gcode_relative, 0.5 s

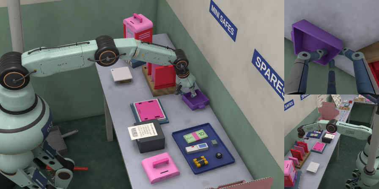R 719 266 827, 28 18 -94, -52 86 1, 30, tips 0 -23 147, 20 12 147, -20 12 147. Base. Camera 561 -1177 2057, -4 75 -65, 100 6 0

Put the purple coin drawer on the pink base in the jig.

G91 G1 X0.4 Y0.6 Z-0.4 A0.0 B0.0 C0.0 S19.3
M100 (thumb) 0.0 4.9 0.0
M100 (index) -5.2 -2.5 0.6
M100 (middle) 5.0 -2.7 0.6
